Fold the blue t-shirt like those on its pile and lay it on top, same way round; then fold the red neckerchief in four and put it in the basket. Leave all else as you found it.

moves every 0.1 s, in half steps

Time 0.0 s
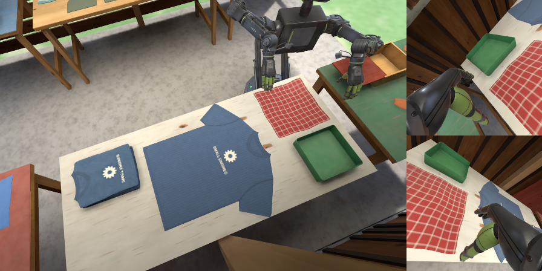C564 R586740453500600501508501400096t515488623i521606624m504606625r487607622l472604602e540687540 L684732431500600500493500600096t515512623i521394624m504394625r487393622l472396602e737719496

R501500502 L501500502
B500499500
B501496501
B501491502
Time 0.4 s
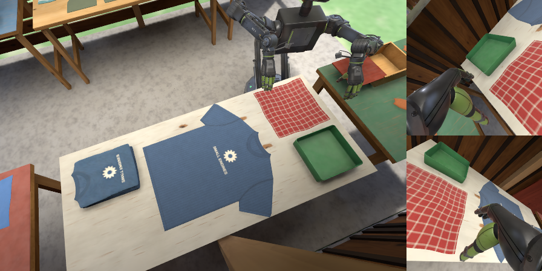C564 R585740453500600501508501400096t515488623i521606624m504606625r487607622l472604602e540687540 L683732430500600500492500600096t515512623i521394624m504394625r487393622l472396602e736719496

B502486502
B502482502
L498502501 B503479503
B504475505
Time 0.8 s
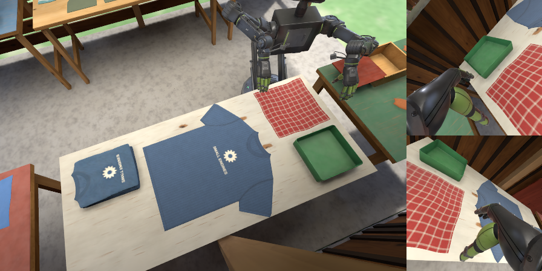C564 R578740451500600501509501400096t515488623i521606624m504606625r487607622l472604602e533686538 L676732429500600500492500600096t515512623i521394624m504394625r487393622l472396602e730719495

B505470505
B505466506
B505463506
B506459507
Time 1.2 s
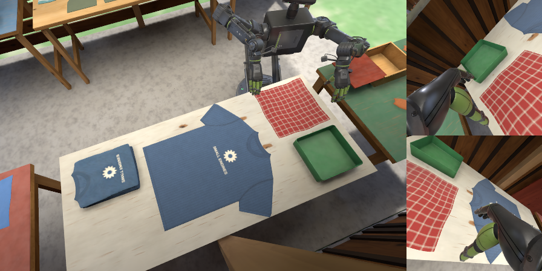C564 R565739446500600501511501401096t515488623i521606624m504606625r487607622l472604602e519686532 L664732426500600500490500599096t515512623i521394624m504394625r487393622l472396602e717719493

B506456507
B507452508
B507450508
B508446509
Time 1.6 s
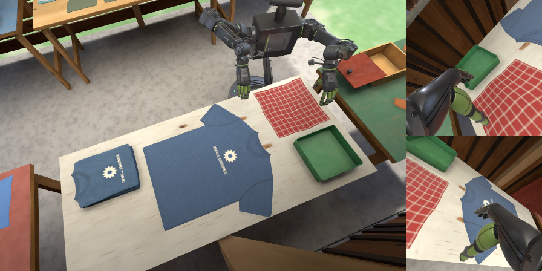C564 R548740439500600501514501401096t515488623i521606624m504606625r487607622l472604602e500687524 L647732421500600500487500599096t515512623i521394624m504394625r487393622l472396602e698719490

B508444509
B508442509
B509440510
B510437511
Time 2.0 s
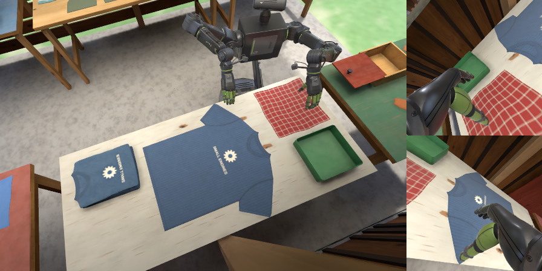C564 R526740430500600501517501401096t515488623i521606624m504606625r487607622l472604602e476687514 L625732415500600500484500599096t515512623i521394624m504394625r487393622l472396602e676719485

R500502500 B510435511
B510435511
B510434511
B510432511
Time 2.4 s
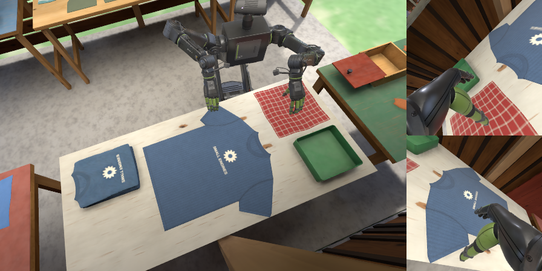C564 R502740419500600500520501402096t515488623i521606624m504606625r487607622l472604602e450687501 L602732408500600500481500598096t515512623i521394624m504394625r487393622l472396602e651719479

B510431511
B510431512
B510431512
B510431511
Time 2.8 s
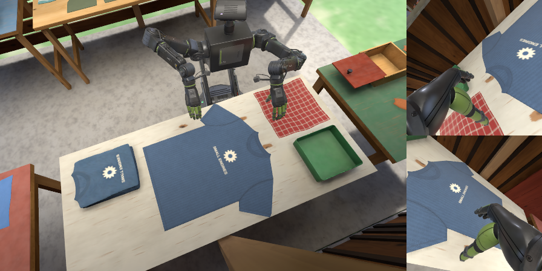C564 R478740406500600501523501403096t515488623i521606624m504606625r487607622l472604602e423687487 L578732399500600500478500597096t515512623i521394624m504394625r487393622l472396602e624719472

B510433511
B510434511
B510434511
B510435510
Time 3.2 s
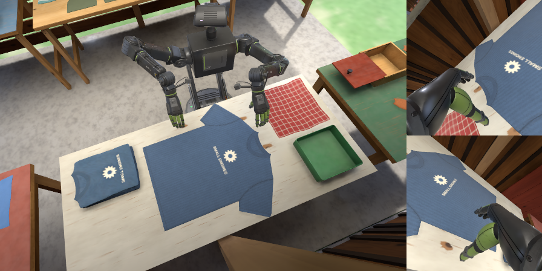C564 R455740393500600501527501404096t515488623i521606624m504606625r487607622l472604602e397687472 L555732389500600500474500597096t515512623i521394624m504394625r487393622l472396602e598719464

B509437510
B509439510
B509441510
B509442510
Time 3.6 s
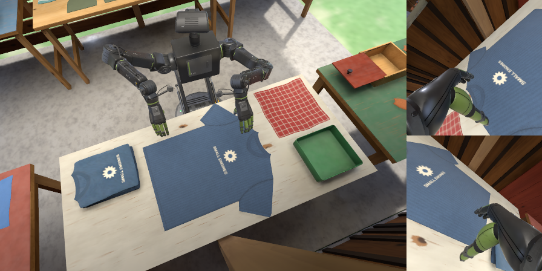C564 R434740381500600501530501404096t515488623i521606624m504606625r487607622l472604602e374687458 L535732380500600500471500596096t515512623i521394624m504394625r487393622l472396602e575719456

B508446509
B507449509
B507452508
B507454507
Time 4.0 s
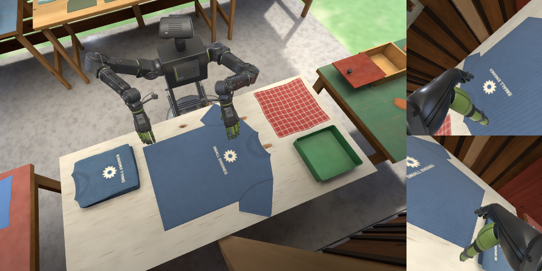C564 R417740370500600501532501405096t515488623i521606624m504606625r487607622l472604602e355687445 L518732372500600500469500595096t515512623i521394624m504394625r487393622l472396602e556719449

B506457507
B505461507
B505465506
B505469505
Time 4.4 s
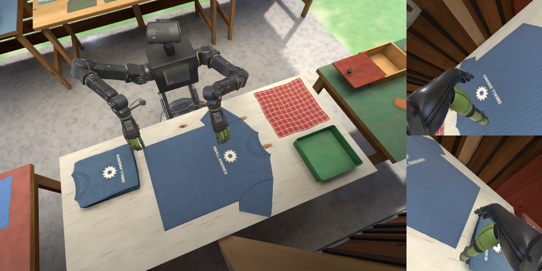C564 R405740362500600501534501406096t515488623i521606624m504606625r487607622l472604602e340687435 L505732365500600500467500594096t515512623i521394624m504394625r487393622l472396602e541719443

B504473504
B503477504
B502481503
B502486502
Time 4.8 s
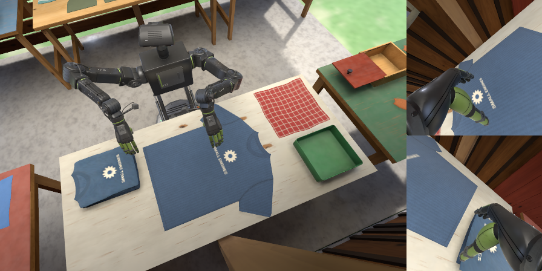C564 R398740357500600501535501406096t515488623i521606624m504606625r487607622l472604602e331687429 L498732362500600500466500594096t515512623i521394624m504394625r487393622l472396602e533719439

B502490502
B501494501
hold
hold
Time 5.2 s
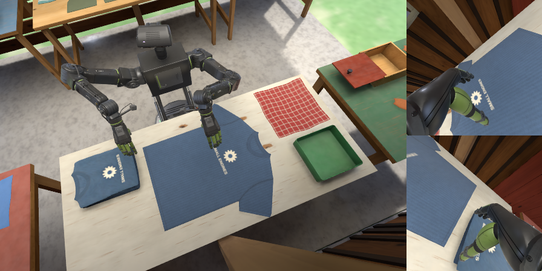C564 R396740356500600501535501406096t515488623i521606624m504606625r487607622l472604602e329687427 L496732361500600500466500594096t515512623i521394624m504394625r487393622l472396602e530719438

hold
hold
hold
R482498500500506500500
R461496497500514500500
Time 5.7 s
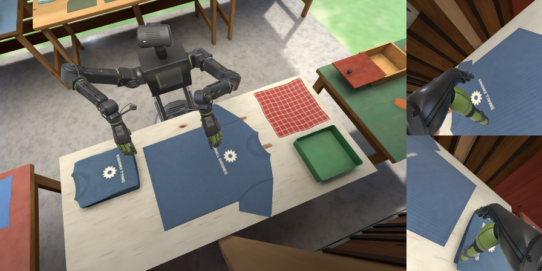C564 R395740356500600501533501406096t515488623i521606624m504606625r487607622l472604602e328687428 L497732361500600500466500594096t515512623i521394624m504394625r487393622l472396602e530719438

R435492495500520500500
R418490493500526500500
R413490493500528500500
R415490493498530501500
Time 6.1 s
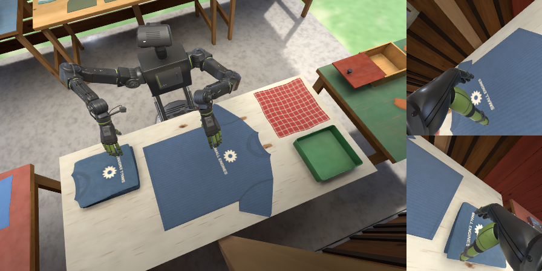C564 R379738354501600501516501401096t515488623i521606624m504606625r487607622l472604602e321691434 L497732361500600500466500594096t515512623i521394624m504394625r487393622l472396602e530719438

R414490491498530501500
R413490493500528500500
R413490493501528502500
R414488491500530503500
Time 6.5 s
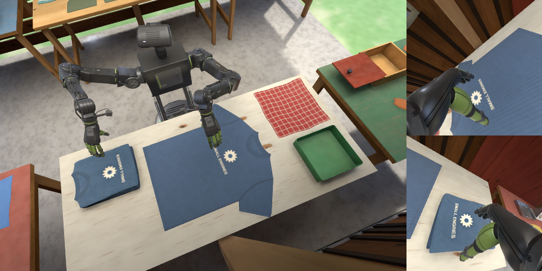C564 R360735352501600500494500400096t515488623i521606624m504606625r487607622l472604602e316696439 L497732361500600500466500594096t515512623i521394624m504394625r487393622l472396602e530719438

R414488491498530501500e491504521
R415490493498528501500e493502519
R434492496501522502500
R453494497501516502500
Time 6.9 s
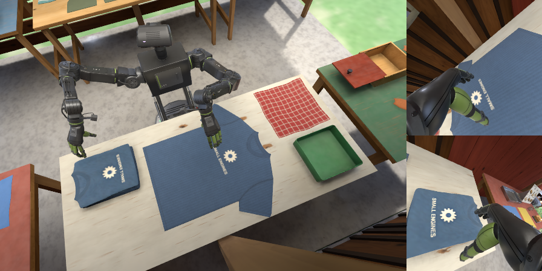C564 R342733350501600500474500403096t515488623i521606624m504606625r487607622l472604602e315697442 L497732361500600500466500594096t515512623i521394624m504394625r487393622l472396602e530719438

R476496499
R494498500498502501500
hold
hold
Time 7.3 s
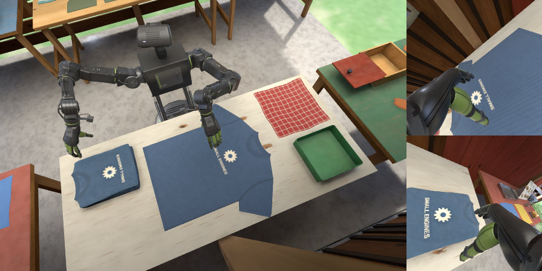C564 R339733350500600500471500404096t515488623i521606624m504606625r487607622l472604602e314697443 L497732361500600500466500594096t515512623i521394624m504394625r487393622l472396602e530719438

hold
R501500502
hold
R503500503
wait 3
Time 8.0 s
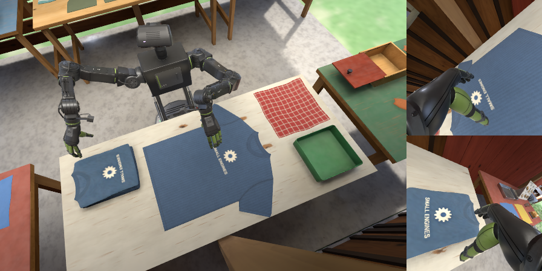C564 R339733350500600500471500404096t515488623i521606624m504606625r487607622l472604602e314697443 L497732361500600500466500594096t515512623i521394624m504394625r487393622l472396602e530719438

B504501500
B515503501
B530507503
B542510504
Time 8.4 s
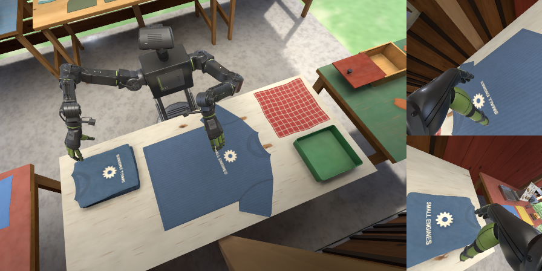C564 R344732343500600499471500404096t515488623i521606624m504606625r487607622l472604602e318697437 L502731354501600500465500594096t515512623i521394624m504394625r487393622l472396602e534719433

B548511504
B547510504
B539508503
B526506502
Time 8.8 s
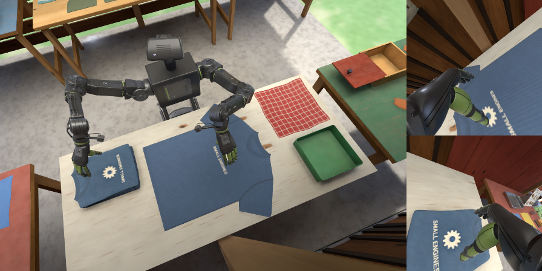C564 R357733324500600500472500404096t515488623i521606624m504606625r487607622l472604602e330697418 L515732337500600501464499593096t515512623i521394624m504394625r487393622l472396602e545719417

hold
hold
hold
hold
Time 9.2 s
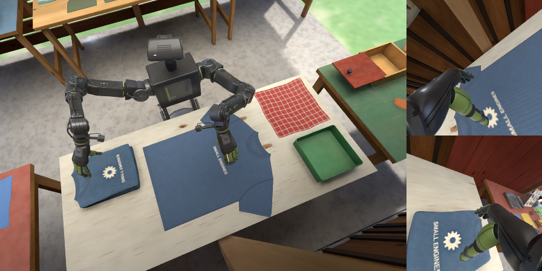C564 R357732325500600500472500404096t515488623i521606624m504606625r487607622l472604602e331697417 L514731338500600500464500593096t515512623i521394624m504394625r487393622l472396602e547719415

hold
hold
hold
hold
R501498502 L501498502
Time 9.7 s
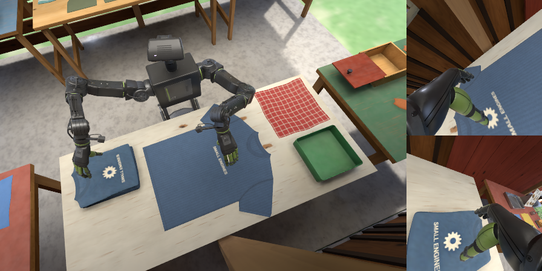C564 R358733324500600500472500404096t515488623i521606624m504606625r487607622l472604602e331697416 L515732337500600500464500593096t515512623i521394624m504394625r487393622l472396602e547719415

R501490502e500490500 L501492502e500490500
R501480502e500478500 L501482502e500480500
R501470502e500468500 L501470502e500468500
R501462502e500462500 L501462502e500462500
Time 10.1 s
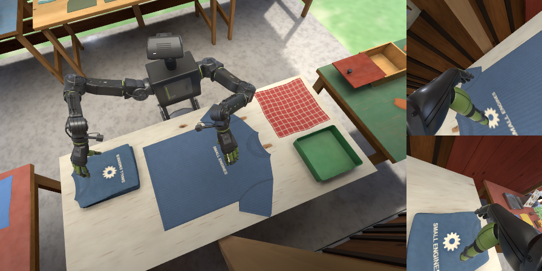C564 R358728324500600500472500404096t515488623i521606624m504606625r487607622l472604602e331693416 L515728337500600500464500593096t515512623i521394624m504394625r487393622l472396602e547715415

R501452502e502456499 L501452502e497454500
R501450502e503456500 L501452502e497454500
R501456502e500458500 L501458502e499458498
R501458502e500458500 L501460502e500458500
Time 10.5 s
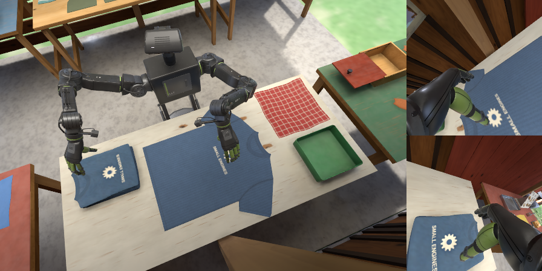C564 R358718324500600500472500404096t515488623i521606624m504606625r487607622l472604602e332683416 L515717337500600500464500593096t515512623i521394624m504394625r487393622l472396602e547705415

R501458502e500458500 L501458502e500458500
R501460502e500460500 L501460502e500460500
R501462502e500462500 L500462503e500462500
R501464502e500462500 L500464503e500462500
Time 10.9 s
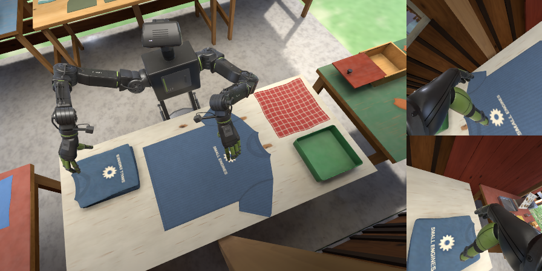C564 R358709324500600500472500404096t515488623i521606624m504606625r487607622l472604602e332674416 L515708337500600500464500593096t515512623i521394624m504394625r487393622l472396602e546696415

R501464502e500462500 L501464502e501462502
R501460502e500462500 L501462502e500460500
R501462502e500462500 L503462503e500462500
R501464504e498462501 L501464502e500464500
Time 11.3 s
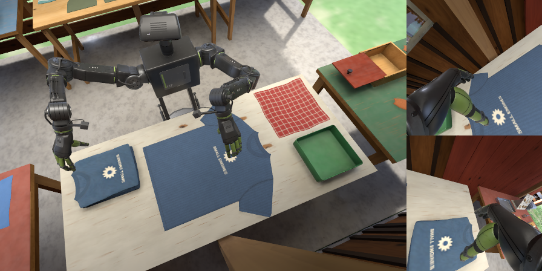C564 R358700324500600500472500404096t515488623i521606624m504606625r487607622l472604602e332666416 L515700337500600500464500593096t515512623i521394624m504394625r487393622l472396602e546688415

R501464504e498462501 L501464502e500462500
R501462502e500460500 L501462502e500460500
R501462502e500460500 L503462503e501462502
R501460502e500460500 L503462503e500462500
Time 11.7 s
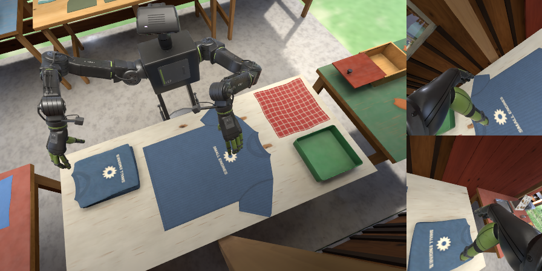C564 R358692324500600500472500404096t515488623i521606624m504606625r487607622l472604602e332657416 L515691337500600500464500593096t515512623i521394624m504394625r487393622l472396602e547679415

R501460502e500462500 L500462503e500460500
R501462502e500462500 L500462503e500460500
R500462503e500462500 L501462502e500462500
R501468504e497464500 L501468502e503466500
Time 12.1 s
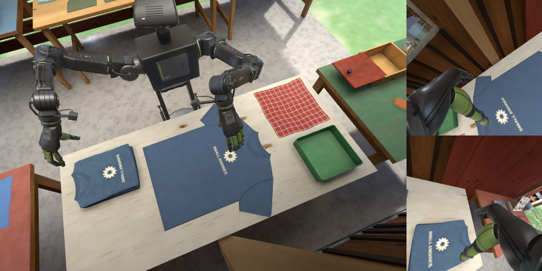C564 R357683324500600500472500404096t515488623i521606624m504606625r487607622l472604602e332649416 L515682337500600500464500593096t515512623i521394624m504394625r487393622l472396602e546670415

R503476503e496470501 L500478503e504472502
R501488502e497482500 L503490503e504484502
L503500503
hold
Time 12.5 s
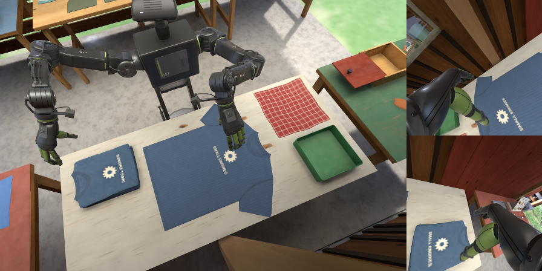C564 R358680324500600500472500404096t515488623i521606624m504606625r487607622l472604602e331644416 L515680337500600500464500593096t515512623i521394624m504394625r487393622l472396602e547667415

hold
hold
hold
hold
R496502501
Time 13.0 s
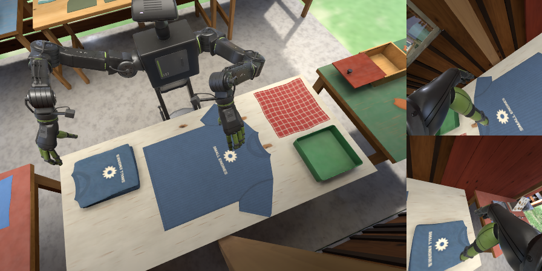C564 R358680324500600500472500404096t515488623i521606624m504606625r487607622l472604602e331644416 L515680337500600500464500593096t515512623i521394624m504394625r487393622l472396602e547667415

R487510498499502496500
R478518492499502493500
R471528488498502491500e481542493
R467538483498504491500e478552490
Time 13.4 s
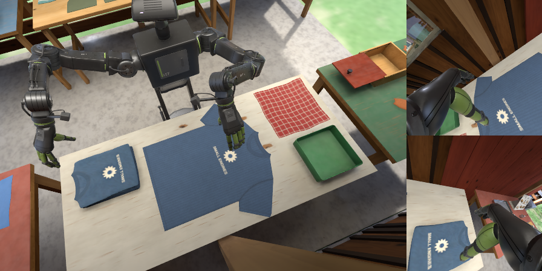C564 R353684322504600499471500404096t515488623i521606624m504606625r487607622l472604602e329650416 L515679337500600500464500593096t515512623i521394624m504394625r487393622l472396602e547667415

R463550478499504490500e480558486
R465562474500502487500e482568481
R473572471500500487500e485576476
R482586466501500489500e491582468
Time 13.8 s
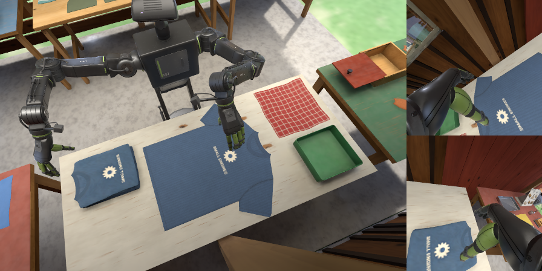C564 R347697316514599499470503405096t515488623i521606624m504606625r487607622l472604602e324665412 L515680337500600500464500593096t515512623i521394624m504394625r487393622l472396602e547667415

R496598461501498489500e497590463
R514606457502494490500
R535608452504490492500e516592447
R555608451505488493500e532588442
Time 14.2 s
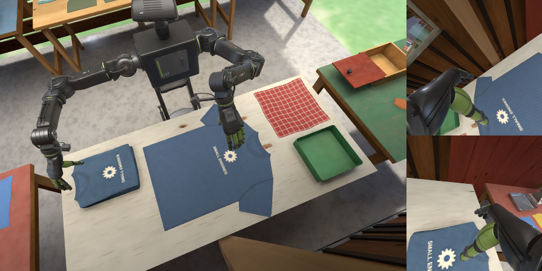C564 R349720306522598503475508404096t515488623i521606624m504606625r487607622l472604602e326685402 L515679337500600500464500593096t515512623i521394624m504394625r487393622l472396602e547667415

R578602450503484495500e544582437
R598598451502480499500e554576436
R613586451500476503500e564564436
R627572453498474504500e572552434
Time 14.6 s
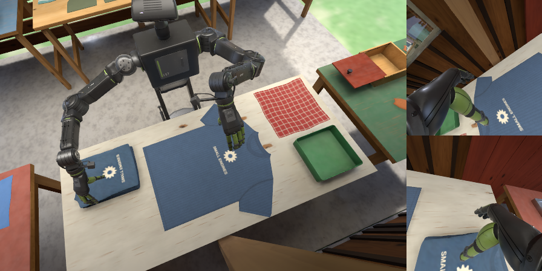C564 R370741295522597508490511401096t515488623i521606624m504606625r487607622l472604602e338702388 L515679337500600500464500593096t515512623i521394624m504394625r487393622l472396602e547667415

R637558458497474505500e579544436
R641544465496472508500e583532440
R639528469493472511500e583520446
R634516476491474511500e579510451
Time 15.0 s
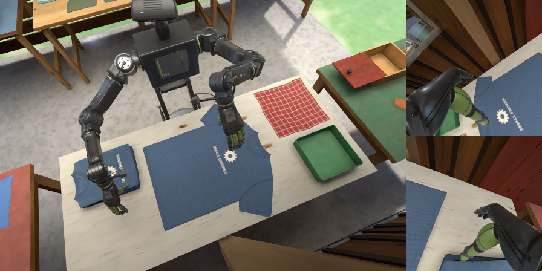C564 R400751286515598510511508401096t515488623i521606624m504606625r487607622l472604602e356709374 L515679337500600500464500593096t515512623i521394624m504394625r487393622l472396602e547667415

R624508482491474511500e576506460
R611498485489476512500e571500466
R599494490489480512500e565496471
R581492494492484509500e553492479
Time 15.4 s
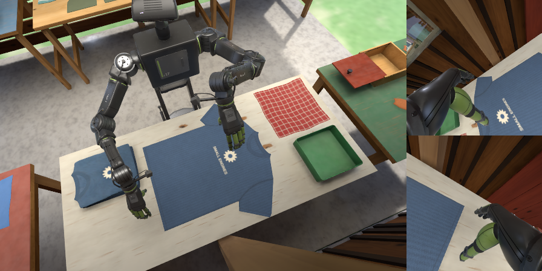C564 R425752282504600504528503404096t515488623i521606624m504606625r487607622l472604602e372709366 L515679337500600500464500593096t515512623i521394624m504394625r487393622l472396602e547666415

R564492498492486506500
R544492499494490505500
R526494499495494504500
R511498501
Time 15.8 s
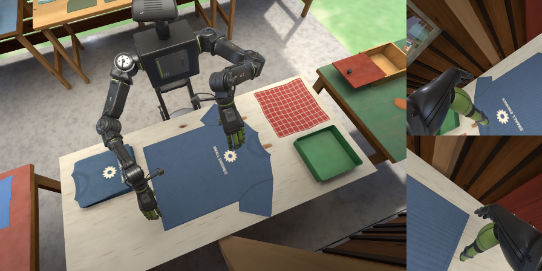C564 R435750281500600500535500407096t515488623i521606624m504606625r487607622l472604602e379708364 L515679337500600500464500593096t515512623i521394624m504394625r487393622l472396602e547667415

hold
hold
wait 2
R498500504
hold
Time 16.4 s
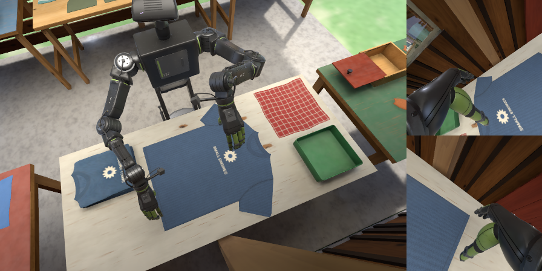C564 R435750281500600500536500407096t515488623i521606624m504606625r487607622l472604602e379708364 L515679337500600500464500593096t515512623i521394624m504394625r487393622l472396602e547667415

hold
hold
R500504503t500509501i500491501m500491500r500491500l500493504 L511508501t500491501i500509501m500509500r500510500l500507504
R500506503t500512501i500488501m500488500r500488500l500491505 L524518501t500489501i500512501m500512500r500512500l500509505
R500508503t500513501i500486501m500488500r500488500l501491504 L538528502t500487501i500514501m500512500r500512500l500509504
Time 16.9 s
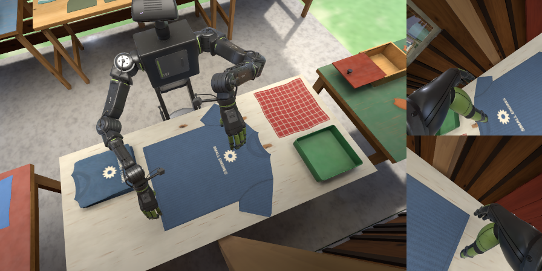C564 R435751281500600500536500407088t515495624i521597626m504599625r488599622l472599605e379708364 L517681337500600500464500593088t515505624i521403626m504401625r488401622l472401605e549668416

R501512502t500512500i500489500m500488500r500488500l501490504 L549536503t500488500i500511500m500512500r500512500l501510504
R501516502t500506501i500498500m500498500r500494500l500495502 L562550502t500494501i500502500m500501500r500506500l501505502
R501518502t501518500i500492500m500495500r500495500l500496502 L568558500t500482500i500508500m500505500r500505500l500504502
R501518502t500506500i500498500m500498500r500498500 L571562500t500494500i500502500m500502500
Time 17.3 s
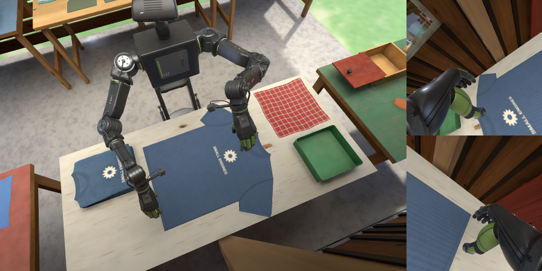C564 R435754281500600500536500407067t515508625i521589626m504591625r488589622l472591609e379710364 L530691337500600500464500593067t515493625i521411626m504409625r488411622l473409609e556675421

R501516502t501518498i500490500m500493500 L568562500t501481498i500510500m500507500
R501516502t499493500i500501500m500498500 L564566501t500507500i500499500m500502500
R501518502 L560566499m500501500
R498520501 L557568499t499512500e519526523
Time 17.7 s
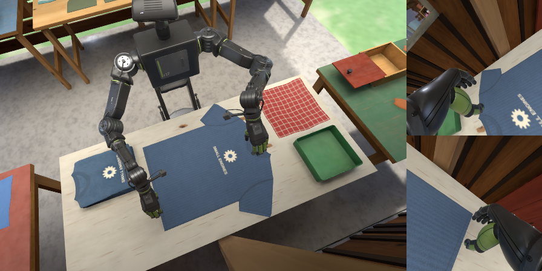C564 R435758281500600500536500407059t515512625i521584626m504586625r488587622l473588609e380711365 L544705336500600500464500593059t515488625i521416626m504414625r488412622l472410609e561683427

R498520501 L555570500
R500518500 L551568501
R501516502 L548572501
R500518503 L545572501
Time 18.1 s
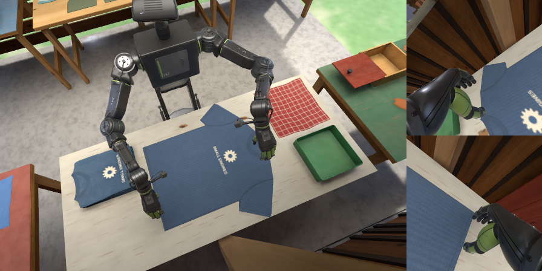C564 R436762281500600500536500407064t514507625i521586626m504587625r488587622l473588609e381713365 L556721335500600500464499593064t515493624i521414626m504414625r488412622l472410609e564690431

R498518501 L543572501
R500518500 L540574501
R501518502 L536574499
R501520502 L533574499499500498500
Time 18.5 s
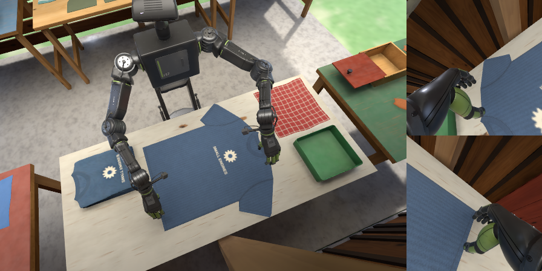C564 R436766281500600500536500407064t514507625i521586626m504587625r488587622l473588609e382714365 L565737335499600500464499593064t515493624i521414626m504414625r488412622l472410609e565697434

R500518500 L530574498
R498518501 L526576499e493524501
R498518501 L523578499
R501518502 L521580500
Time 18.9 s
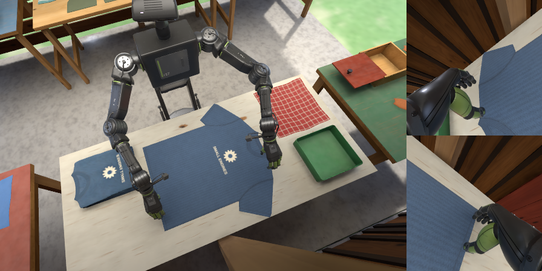C564 R436769281500600500536500407064t514507625i521586626m504587625r488587622l473588609e383715366 L571753334500600500464500593064t515493624i521414626m504414625r488412622l472410609e563703434

R501518502 L520582502
R500516503 L516572500
R498514501 L511562501
R498510501 L506548500
